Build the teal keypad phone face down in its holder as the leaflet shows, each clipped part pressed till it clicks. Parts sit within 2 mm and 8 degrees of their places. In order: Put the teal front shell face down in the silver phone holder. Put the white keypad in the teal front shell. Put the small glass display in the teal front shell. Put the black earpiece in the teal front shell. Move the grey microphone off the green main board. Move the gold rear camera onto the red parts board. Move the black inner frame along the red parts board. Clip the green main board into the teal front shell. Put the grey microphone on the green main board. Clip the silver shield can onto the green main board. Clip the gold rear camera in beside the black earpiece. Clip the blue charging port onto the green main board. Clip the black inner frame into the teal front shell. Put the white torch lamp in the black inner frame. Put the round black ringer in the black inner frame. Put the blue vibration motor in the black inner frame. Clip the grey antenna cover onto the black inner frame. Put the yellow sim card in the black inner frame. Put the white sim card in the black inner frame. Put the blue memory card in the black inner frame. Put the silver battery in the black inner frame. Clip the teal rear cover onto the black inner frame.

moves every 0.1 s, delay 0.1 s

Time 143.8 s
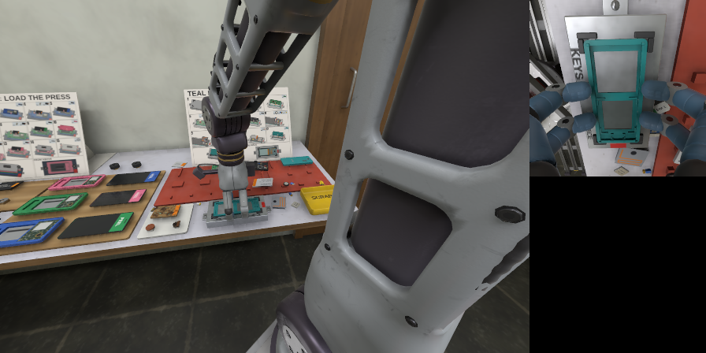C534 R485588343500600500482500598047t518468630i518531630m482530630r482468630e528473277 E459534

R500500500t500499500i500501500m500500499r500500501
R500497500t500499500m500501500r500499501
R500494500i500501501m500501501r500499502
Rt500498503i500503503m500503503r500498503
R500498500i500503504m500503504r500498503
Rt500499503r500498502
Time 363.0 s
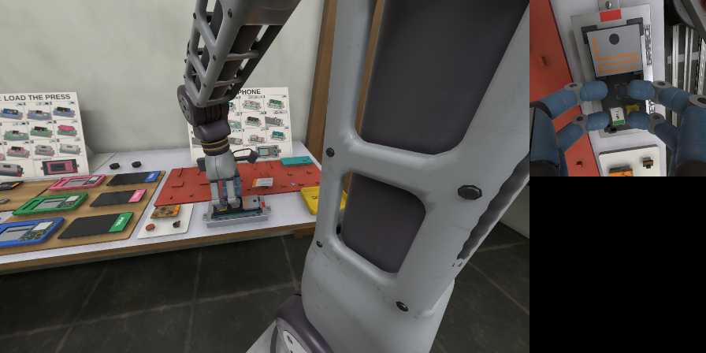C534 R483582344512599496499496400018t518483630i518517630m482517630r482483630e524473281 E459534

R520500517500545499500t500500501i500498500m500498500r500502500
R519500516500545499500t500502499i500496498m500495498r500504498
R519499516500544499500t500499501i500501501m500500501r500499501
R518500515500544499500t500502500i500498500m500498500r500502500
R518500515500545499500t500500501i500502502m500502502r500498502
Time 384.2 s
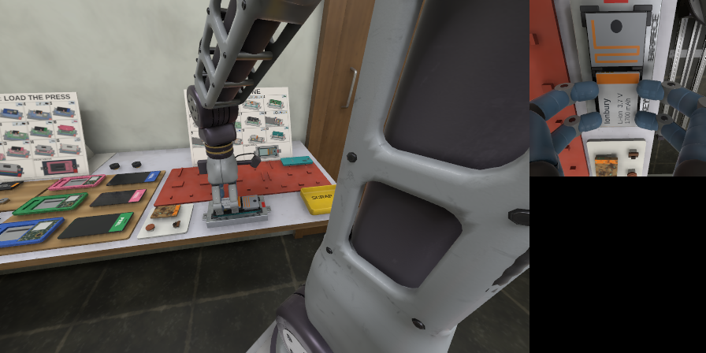C534 R480583341500600499518499402035t518475631i518526631m482526630r482475630e528473277 E459534

R500504500
hold
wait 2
Ri500486494m500487494r500512495
Rt500504498i500493497m500494497r500506498
Rt500499500i500500501m500500501r500500501
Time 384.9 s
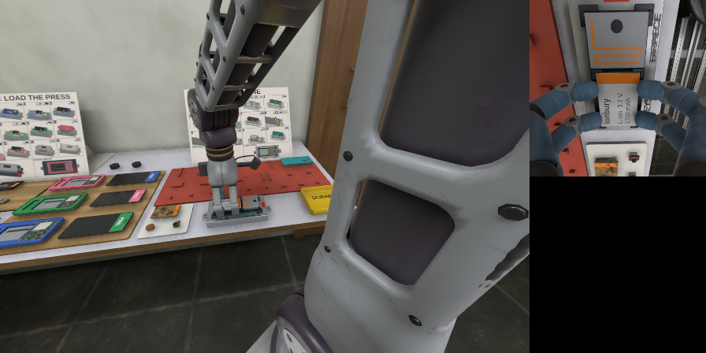C534 R480584342500600499518499402035t518475631i518526631m482526630r482475630e527473277 E459534

Ri500501500m500501500r500499500
hold
Rt500498500i500502500m500502500r500498500
Rt500497500i500503500m500503500r500497500
Ri500503500
Ri500502500
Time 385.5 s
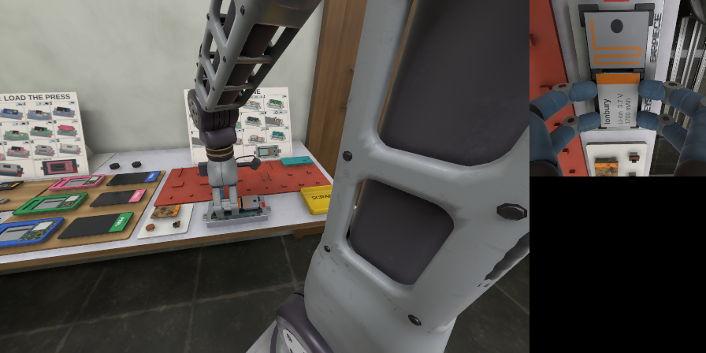C534 R480585342500600499518499402039t518472631i518528631m482527631r482473630e527473278 E459534

hold
hold
Ri500499500
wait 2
R502494502500502500500t500498500i500502500m500502500r500498500
R505488506500507500500t500496502i500505502m500505502r500495502
R514488517500519500500t500496502m500504502
R523493529500530500500r500497502
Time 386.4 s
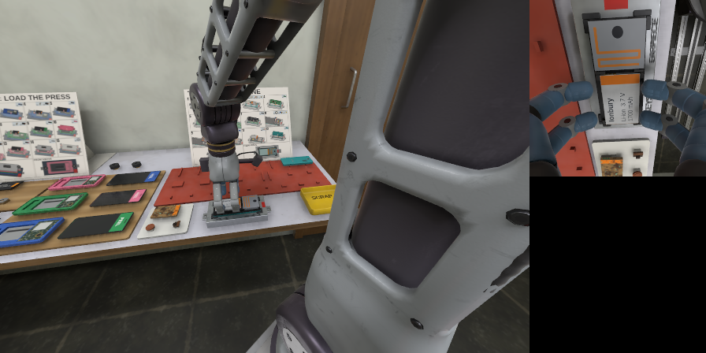C534 R481581343500600499512499401048t518468632i518532632m482532632r482468631e528473277 E459534

R529498535500539500500
R529499536500542499500
R528500535500544499500
R527500535501544499500
R527500533501544500500
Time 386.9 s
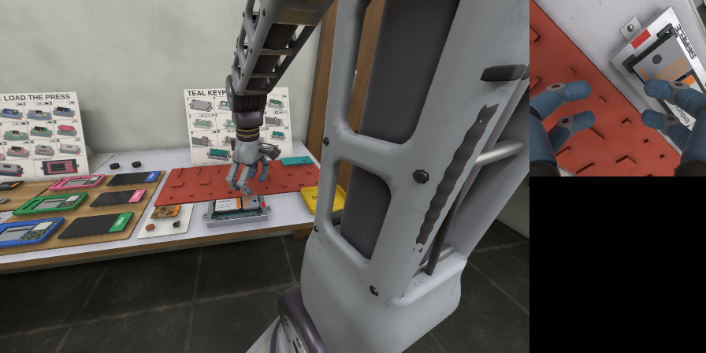C534 R495580360499600498445498416051t518467633i518534633m482533632r482466633e526473283 E459534

R526500532501544499500
R525500531500544499500
R525500531500544499500
R525500531501544500500
R525500531501544500500
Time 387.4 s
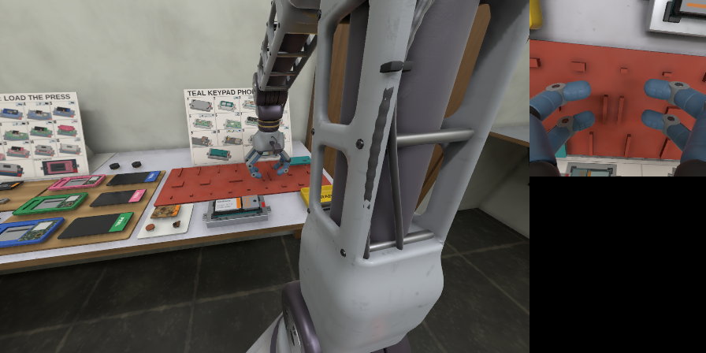C534 R508580377499600499402499479051t518467633i518534633m482533632r482466633e525475294 E459534

R525500531500544500500
R526501531500544499500
R526501531500544499500
R526500532501544499500
R527500534501544500500
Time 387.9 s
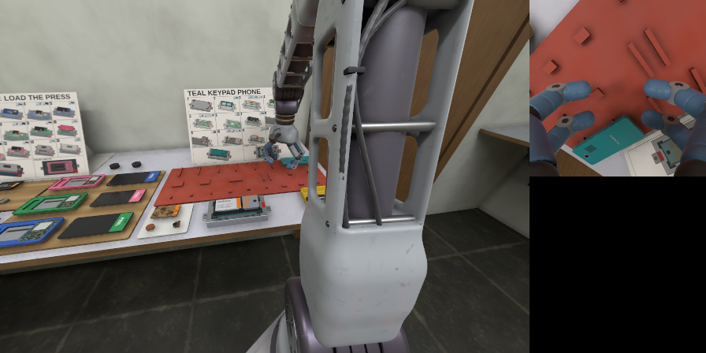C534 R520580393499600500415500553051t518467633i518534633m482533632r482466633e526478306 E459534

R529500535501544500500
R530503536500543500500
R528506534500539499500
R520512525500529499500
R512514514501518500500
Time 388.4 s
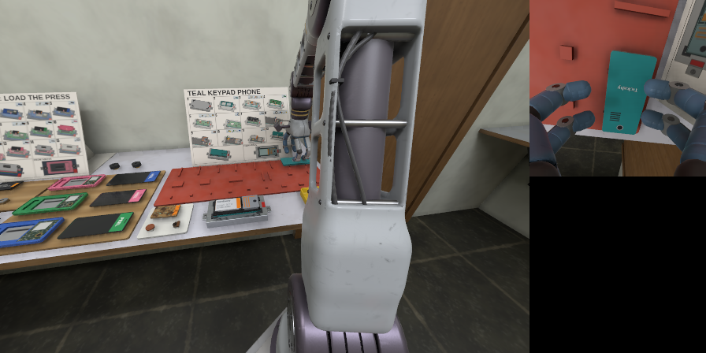C534 R535582410500600500472500596051t518467633i518534633m482533632r482466633e530483321 E459534

R505510506501508500500
hold
hold
hold
R500502500
R499504500
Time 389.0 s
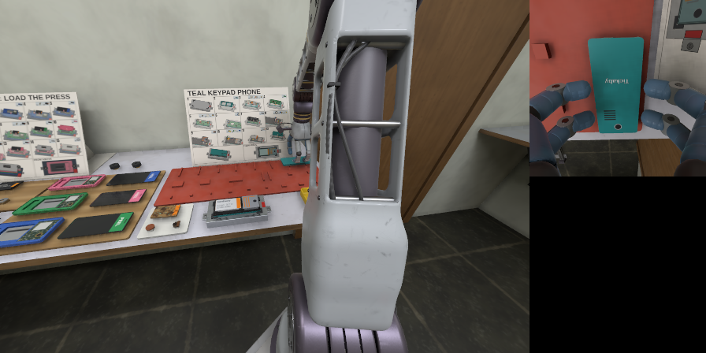C534 R537585412500600501482499598051t518467633i518534633m482533632r482466633e532486325 E459534

R499506500
R500506500
R500506500
R500506500t500501498i500498498m500499498r500501498
R500505500
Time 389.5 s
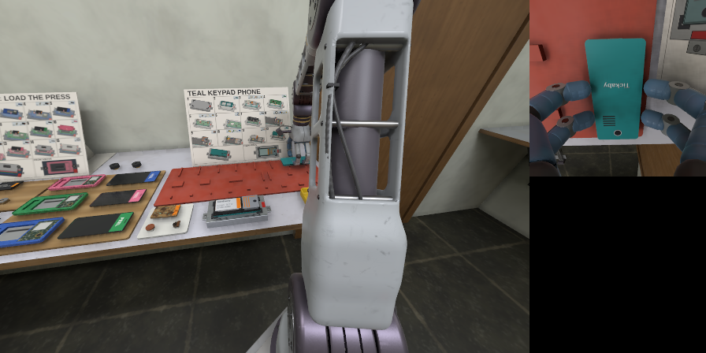C534 R536588412500600501482499598051t518467633i518534633m482533632r482466633e532486326 E459534

R500503500
Rt500500501
Rt500499502m500498500r500502500
Rt500501501i500498499m500497499r500503499
Rt500504499i500494498m500494498r500506498
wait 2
R500499500t500504499r500505499
R500497500
R500493500
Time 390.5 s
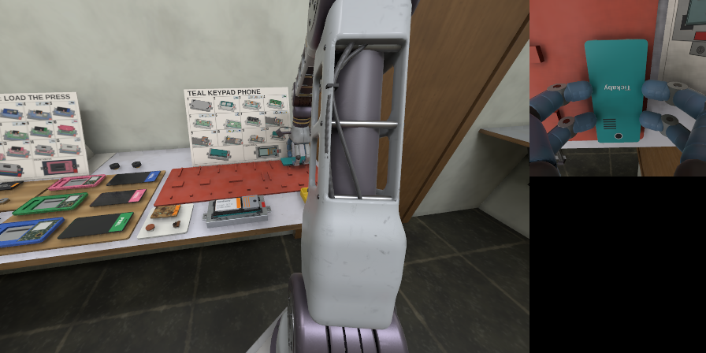C534 R536589412500600500482500598047t518468631i518531630m482531630r482469630e532486327 E459534

R500491500
R500493500
hold
hold
hold
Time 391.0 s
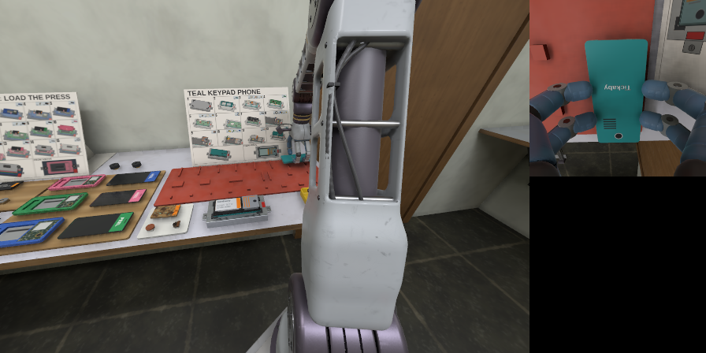C534 R536586412500600501482499598047t518468632i518531630m482531630r482469630e531486326 E459534

R500493500
R498487498
R491484487
R481487474
R471490461499500500500
R464496453
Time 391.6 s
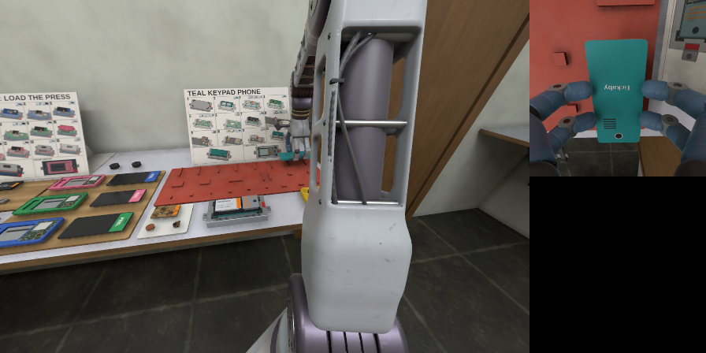C534 R533580407500600501482499598047t518468632i518531630m482531630r482469630e530483320 E459534

R461499448
R461500447
R461500447499500500500
R460499447
R460499447
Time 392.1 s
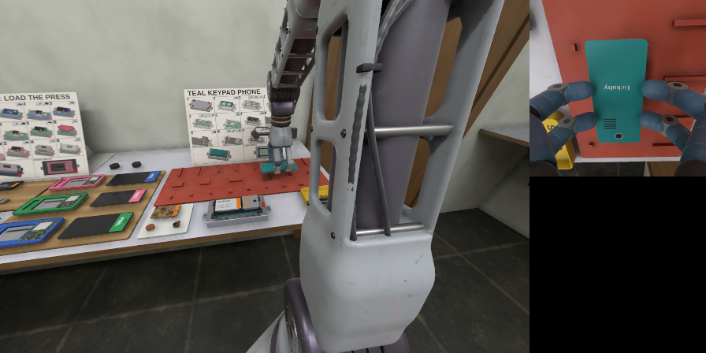C534 R514580382501600500482500598047t518468632i518531630m482531630r482469630e525476298 E459534

R461500447499500500500
R461500448
R461500449
R465500454
R471501461
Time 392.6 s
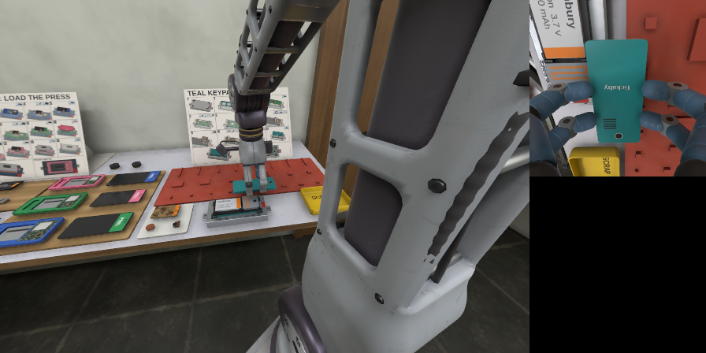C534 R494580355502600500482500598047t518468632i518531630m482531630r482469630e527473279 E459534

R479502473498500501500
R487504483
R494504493
hold
R499501500
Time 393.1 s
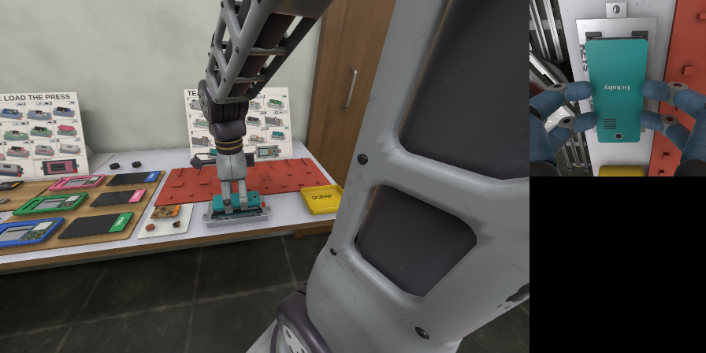C534 R485581342501600499482502598047t518468632i518531630m482531630r482469630e529473274 E459534

hold
R500500500
R500501500
R500503500501500501500
R501505500502500501500
R501505500
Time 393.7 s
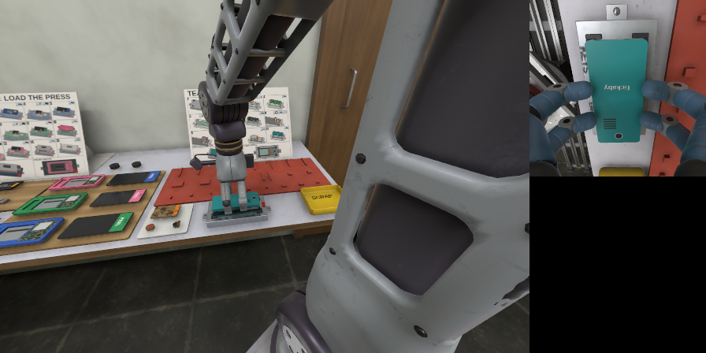C534 R485582342500600499482501598047t518468632i518531630m482531630r482469630e529473275 E459534

R500505500
hold
R500501500
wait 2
R500503500
R500506500
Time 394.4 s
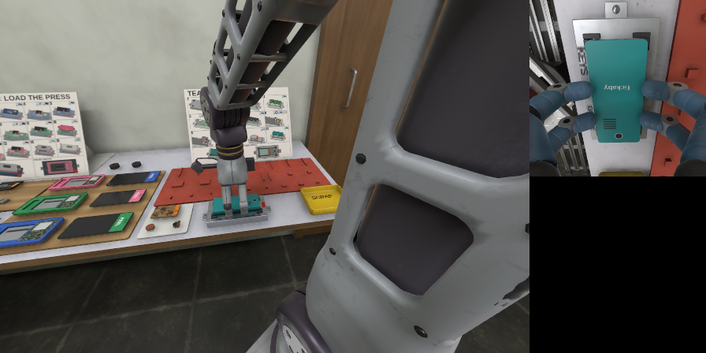C534 R485584342500600500482500598047t518468632i518531630m482531630r482469630e529473275 E459534

R500508500
R500509500t500505498i500494500m500494499r500506500
R500509500t500504499i500493499m500493499r500507499
hold
R500508500
hold
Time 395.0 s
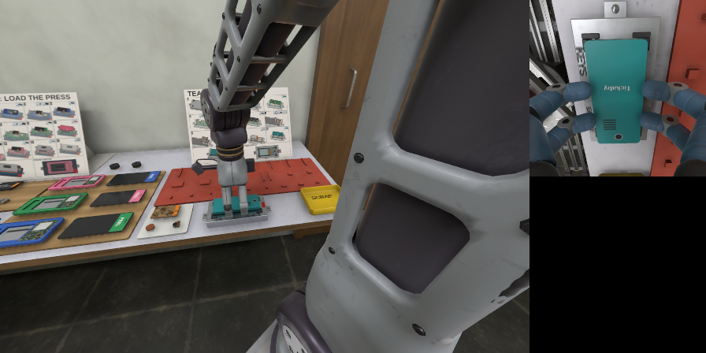C534 R485584343500600500482500598047t518468631i518531629m482531629r482469629e529473275 E459534

hold
R500504500
R500501500t500503500i500495500m500495500r500505500
R500500500t500501500i500498500m500498500r500502500
Rt500499500i500500499m500500499r500500501
R500497500i500501501m500501501r500499501
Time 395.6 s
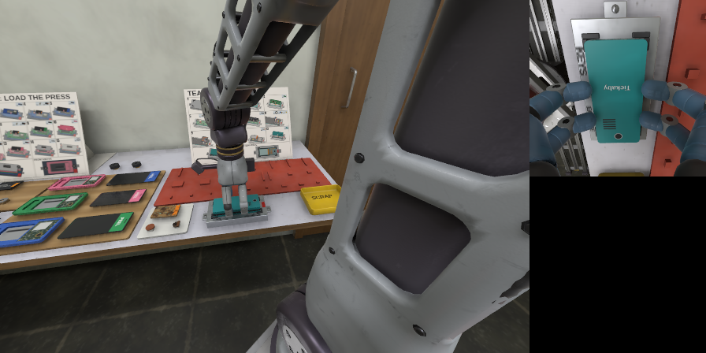C534 R485584343500600500482500598047t518468631i518531630m482531630r482469630e529473275 E459534

R500495500t500499502r500499502
R500495500t500499503i500503504m500503504r500498503
Rt500499502r500498503
Ri500502503m500502503
hold
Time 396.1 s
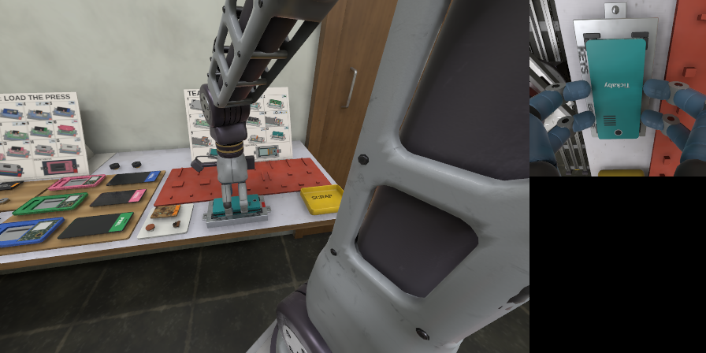C534 R485583342500600500482500598052t518466633i518534634m482534634r482466634e530473274 E459534

Rm500501501r500499501
R500496500
R500489500t500499501
R500477500
R500465500
R500455500
R500452500
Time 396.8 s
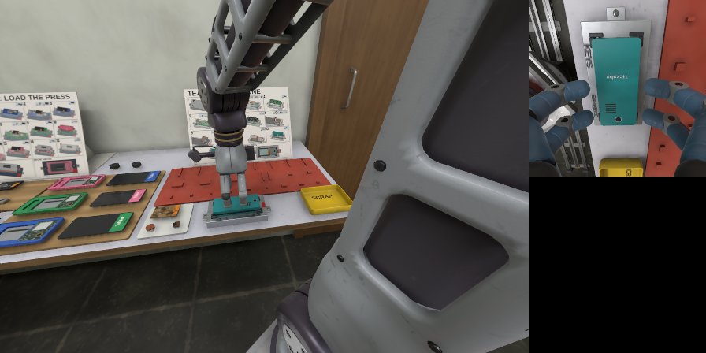C534 R485574342500600500482500598053t518465634i518534635m482535635r482465634e532473270 E459534

R500457500
R499468500
R500481500
R500492500
hold
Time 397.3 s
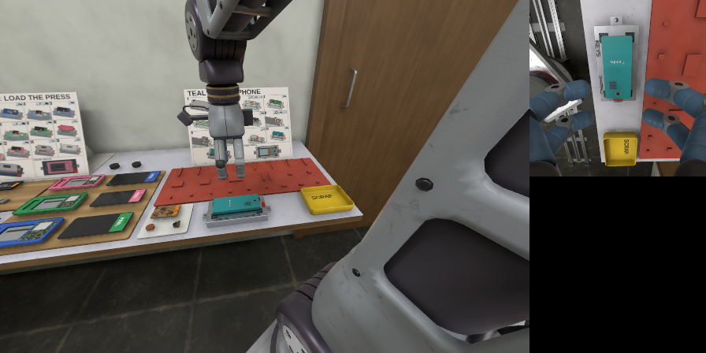C534 R485555342500600500482500598053t518465634i518534635m482535635r482465634e536474265 E459534

hold
hold
hold
hold
hold
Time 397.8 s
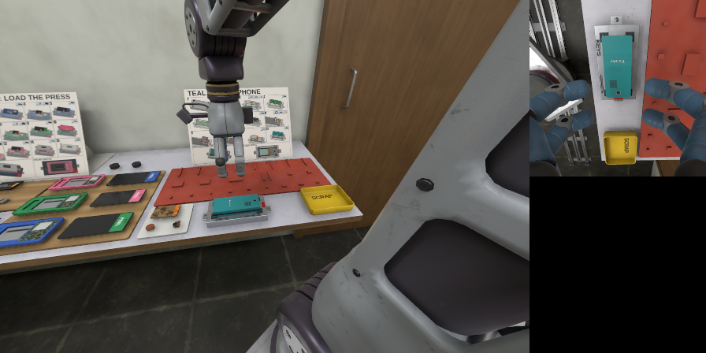C534 R485555342500600500482500598053t518465634i518534635m482535635r482465634e536474265 E459534

hold
hold
hold
hold
hold
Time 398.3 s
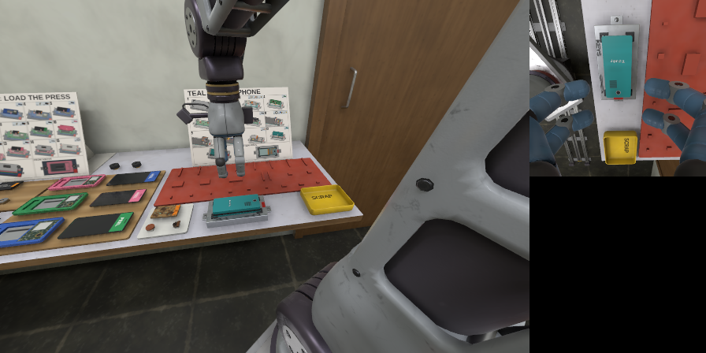C534 R485555342500600500482500598053t518465634i518534635m482535635r482465634e536474265 E459534

done
